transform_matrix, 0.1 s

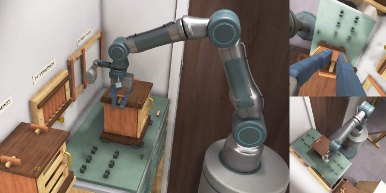R 506 245 242, 6 3 -100, 89 44 7, 17. Base. Camera -259 1067 967, 51 -68 -52, -78 -62 5
matrix: -0.445 0.893 0.063 0.506 0.895 0.445 0.027 0.245 -0.004 0.068 -0.998 0.242; gripper: 0.017
base: 0.000 0.000 0.000

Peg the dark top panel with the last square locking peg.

matrix: -0.437 0.898 0.055 0.501 0.899 0.437 0.021 0.252 -0.005 0.058 -0.998 0.244
